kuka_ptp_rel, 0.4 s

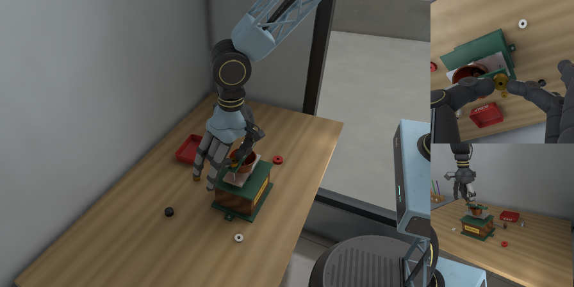R joints -6 20 16 117 -8 44 -32, 582 186 200, 0 0 -100, 52 85 0, 16, tips 0 -23 158, 30 94 177, 0 16 160, -30 95 176. Torso joints 481. Camera 366 763 767, 32 -70 -63, -93 -37 -6

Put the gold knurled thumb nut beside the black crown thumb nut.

PTP_REL {A1 -0.19, A2 -0.35, A3 -0.36, A4 -1.95, A5 0.52, A6 2.18, A7 1.54}
GRIP(1.1)
SET_middle({middle_x 0.0, middle_y -0.1, middle_z 1.0})
